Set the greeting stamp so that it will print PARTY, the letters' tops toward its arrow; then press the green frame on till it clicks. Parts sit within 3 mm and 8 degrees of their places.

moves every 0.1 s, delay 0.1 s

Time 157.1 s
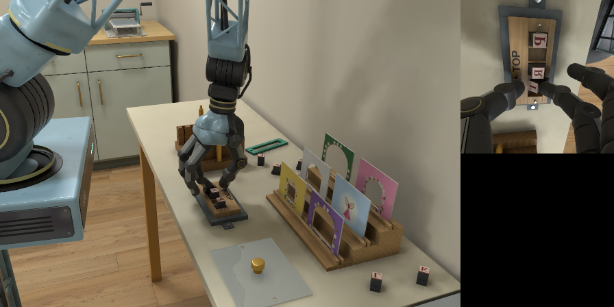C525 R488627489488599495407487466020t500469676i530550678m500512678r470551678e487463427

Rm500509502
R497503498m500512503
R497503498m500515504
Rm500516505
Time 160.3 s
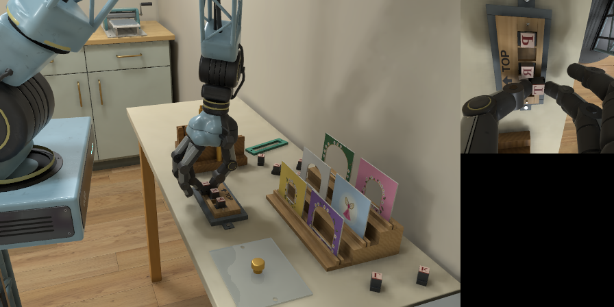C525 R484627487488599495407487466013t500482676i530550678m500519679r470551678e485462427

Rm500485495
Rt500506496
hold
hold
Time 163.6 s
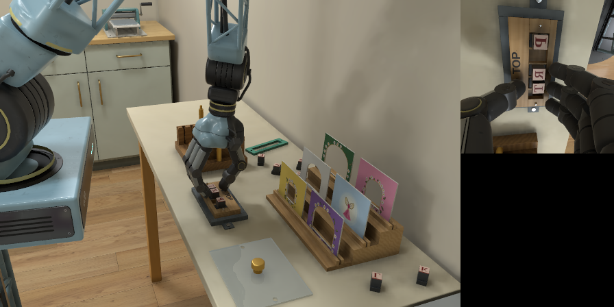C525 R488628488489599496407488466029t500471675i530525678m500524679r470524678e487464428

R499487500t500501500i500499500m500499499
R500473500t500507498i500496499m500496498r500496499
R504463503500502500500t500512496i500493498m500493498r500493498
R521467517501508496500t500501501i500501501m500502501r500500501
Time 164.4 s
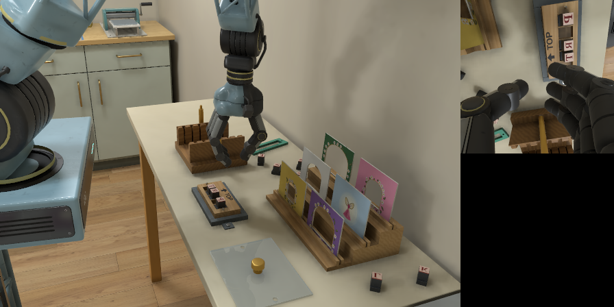C525 R507613503501600500400501493026t500475676i530524678m500524678r470524678e479458431

R562500528499527486500
R566502521498527486500
R565505515497526486500
R554514510497521488500
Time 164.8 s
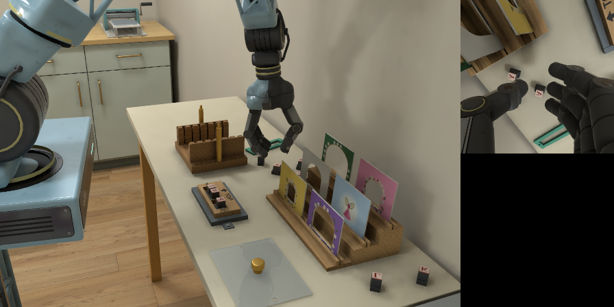C525 R533613512517598494407518531026t500474676i530524678m500524678r470524678e481462447

R540523507497514491500
R523523502498508495500
R509518500e508512511
R501510499500500498500e504505504
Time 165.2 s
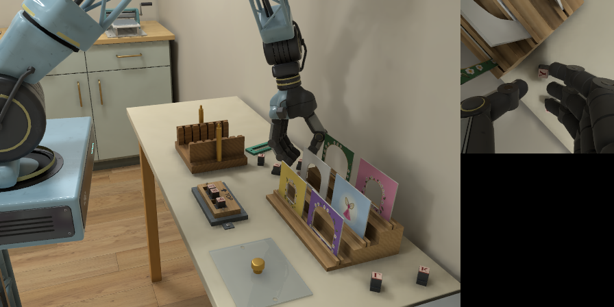C525 R544621514522597488413525543027t500474676i530524678m500524678r470524678e485469456

hold
hold
hold
R499504498
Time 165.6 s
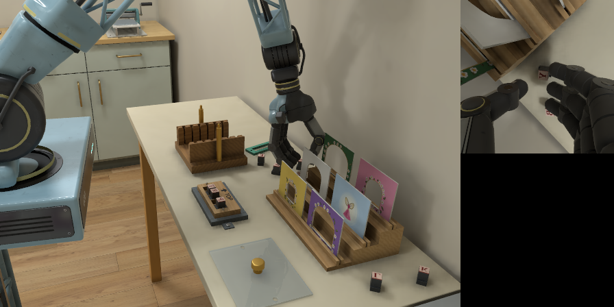C525 R544623514524596488413527542027t500474676i530524678m500524678r470524678e487470457

R498510497
R498517496
R498521497
R499519498
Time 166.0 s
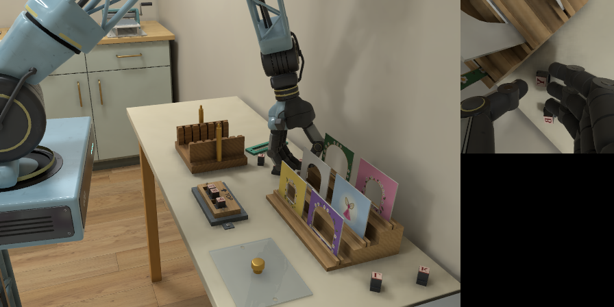C525 R544629512524596488413527542027t500474676i530524678m500524678r470524678e488473459

R499514499
R500507499
hold
hold
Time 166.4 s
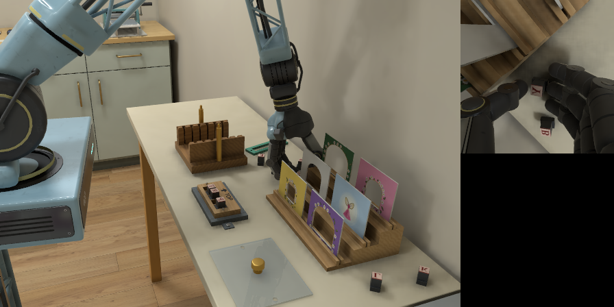C525 R544633512524596488413527542027t500474676i530524678m500524678r470524678e490475461

Rt500507500m500491500
hold
Rm500492500
Rt500506499m500492499
Rt500507499m500490499
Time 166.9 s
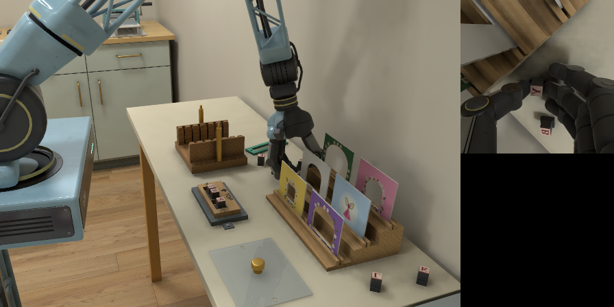C525 R543632512524596488413527542016t500479676i530524678m500518679r470524678e489475460

Rt500509499m500489498
Rt500510498m500487497
Rt500510497m500485494
Rt500510496
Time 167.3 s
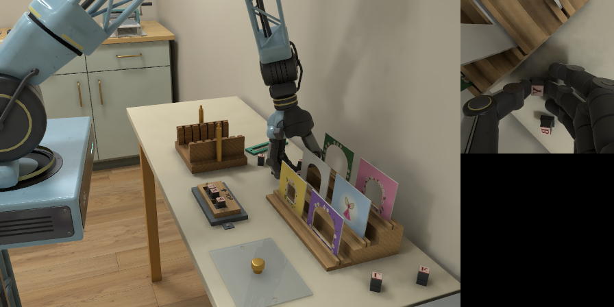C525 R543632512524596489413526542013t500481677i530524678m500518680r470524678e489474460

hold
hold
R500493500
R499483500
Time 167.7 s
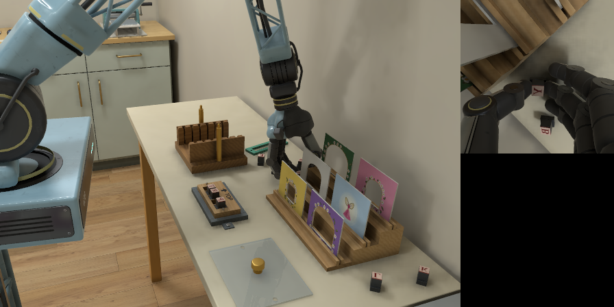C525 R543632512524596488413526542012t500482676i530524678m500518680r470524678e489474460

R494467498500499500500
R485458494500496501500
R465465488501487503500
R445480481502478506500
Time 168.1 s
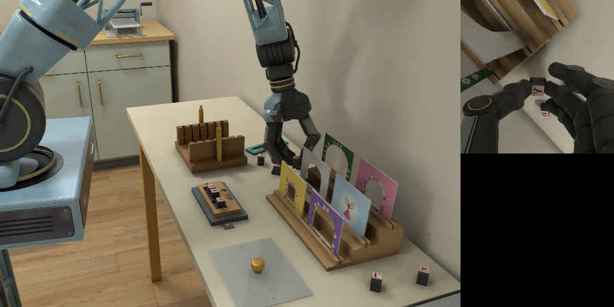C525 R536617510523597491410525535012t500482676i530524678m500518680r470524678e481463452

R435493478502472507500
R434497477501470508500
R433500478500470509500
R434501478500470509500
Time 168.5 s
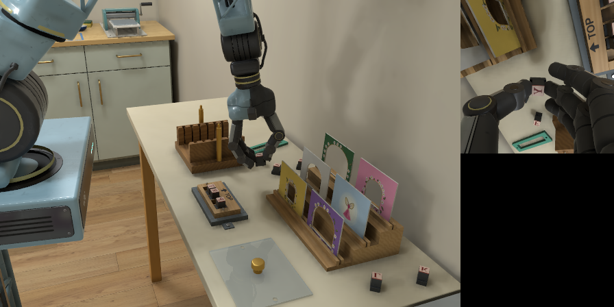C525 R509615501516599500401516496012t500482676i530524678m500518680r470524678e471454439

R437505479500473508500
R444508482499478507500
R462512488499487505500
R481513495
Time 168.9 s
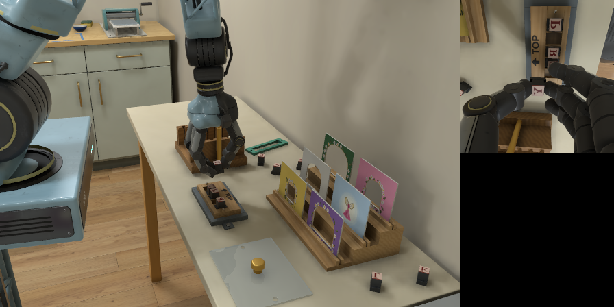C525 R488618495508600503406508467012t500482676i530524678m500518680r470524678e468451434

R493510498
R498505499
R499502499
R500501500
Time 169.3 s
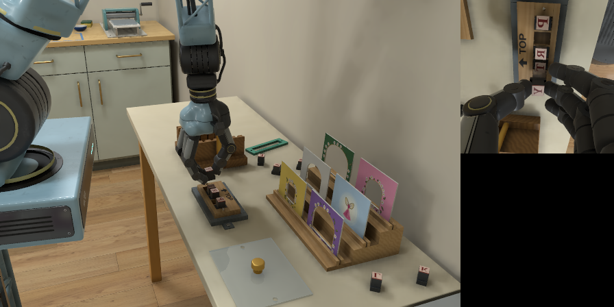C525 R486621494506600503406507465012t500482676i530524678m500518680r470524678e469452436

hold
hold
R500503500499500501500
R500506500499499503500
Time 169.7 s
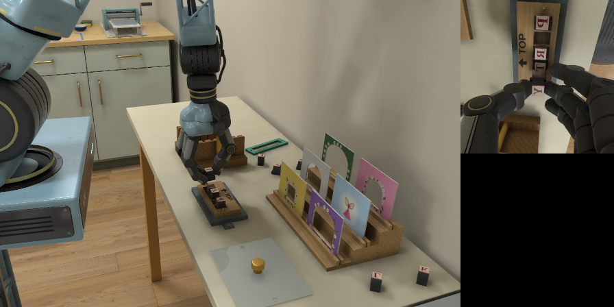C525 R485621494506600502406506465012t500482676i530524678m500518680r470524678e470452436

R500509500498499505500
R501510499498500505500
R501512499
R500512499
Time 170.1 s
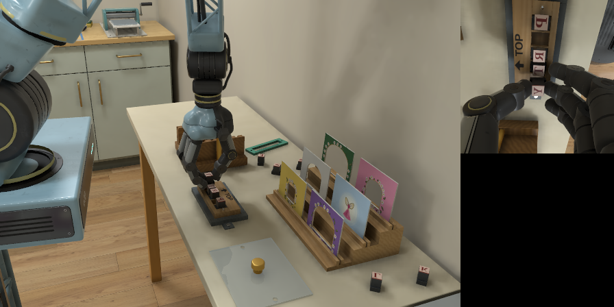C525 R486625494500600500406500465012t500482676i530524678m500518680r470524678e476456435

R499510499
R500507500500500500500
R500504500
hold
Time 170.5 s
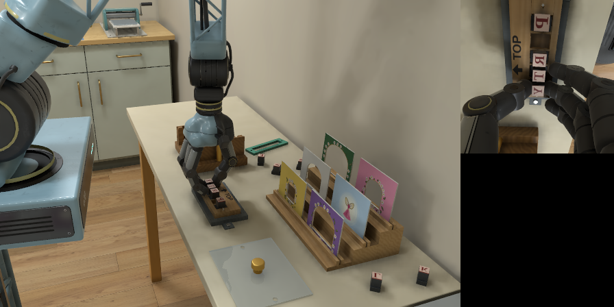C525 R486629493500600500406500465012t500482676i530524678m500518680r470524678e479459437

Rt500499499m500494497
Rt500498499m500493496
Rt500488499m500500498
Rt500487498m500504499
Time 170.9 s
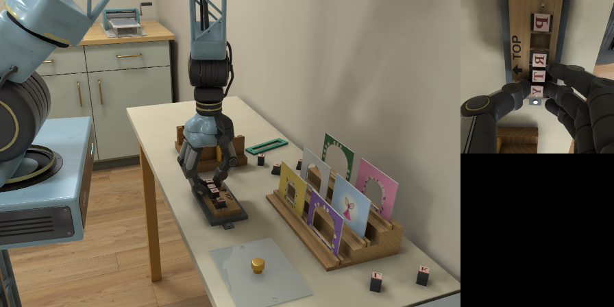C525 R486629493500600500406500465015t500479676i530524678m500517678r470524678e480459438

Rt500486498m500509501
Rt500494500m500507502
Rt500502501m500504501
Rt500506502m500501500
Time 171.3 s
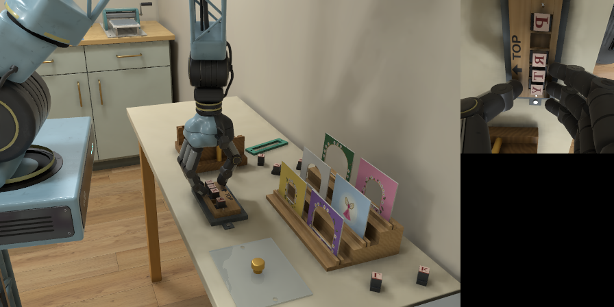C525 R486629493500600500406500465033t500467675i530524678m500524679r470524678e480459438

Rm500501499
hold
Rt500503500
Rt500504499
Rt500504499m500500501
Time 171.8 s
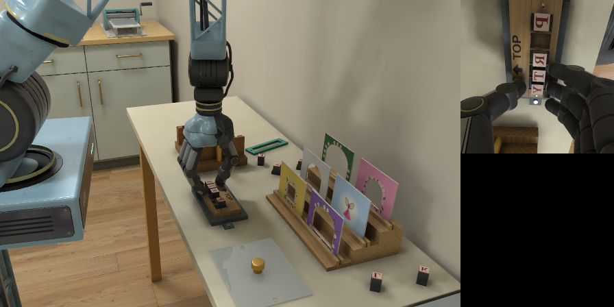C525 R486629493500600500406500465029t500472676i530524678m500524678r470524678e480459438

hold
Rt500500499
R500499500t500499500m500500499
R500492500t500498500m500500499
